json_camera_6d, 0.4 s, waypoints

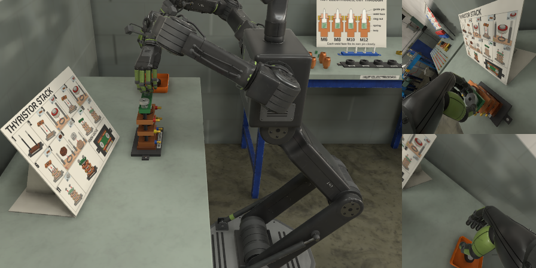R -193 -341 1598, -1 86 50, -100 1 -4, 42, tips 15 18 124, 21 75 125, 4 75 125, -13 76 121, -27 78 109. L -187 -160 1363, 3 87 49, 31 -47 82, 25, tips 15 -28 124, 21 -67 125, 4 -68 126, -12 -61 122, -28 -64 109. Base. Camera 755, 2 -86 -51
{"right": {"position": [-0.193, -0.341, 1.598], "rotation": [0.036, 0.503, -0.864, -0.999, 0.007, -0.038], "gripper": 0.042, "thumb": [0.015, 0.018, 0.124], "index": [0.021, 0.075, 0.125], "middle": [0.004, 0.075, 0.125], "ring": [-0.013, 0.076, 0.121], "little": [-0.027, 0.078, 0.109]}, "left": {"position": [-0.187, -0.160, 1.363], "rotation": [-0.951, -0.123, 0.285, 0.309, -0.474, 0.824], "gripper": 0.025, "thumb": [0.015, -0.028, 0.124], "index": [0.021, -0.067, 0.125], "middle": [0.004, -0.068, 0.126], "ring": [-0.012, -0.061, 0.122], "little": [-0.028, -0.064, 0.109]}, "base": [0.000, 0.000, 0.000]}

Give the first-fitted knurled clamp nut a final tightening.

{"right": {"position": [-0.193, -0.341, 1.598], "rotation": [0.036, 0.503, -0.863, -0.999, 0.007, -0.038], "gripper": 0.042, "thumb": [0.015, 0.018, 0.124], "index": [0.021, 0.075, 0.125], "middle": [0.004, 0.075, 0.125], "ring": [-0.013, 0.076, 0.121], "little": [-0.027, 0.078, 0.109]}, "left": {"position": [-0.186, -0.160, 1.362], "rotation": [-0.830, -0.244, 0.501, 0.556, -0.407, 0.724], "gripper": 0.010, "thumb": [0.017, -0.054, 0.115], "index": [0.020, -0.050, 0.120], "middle": [0.005, -0.057, 0.122], "ring": [-0.012, -0.061, 0.122], "little": [-0.028, -0.064, 0.109]}, "base": [0.000, 0.000, 0.000]}
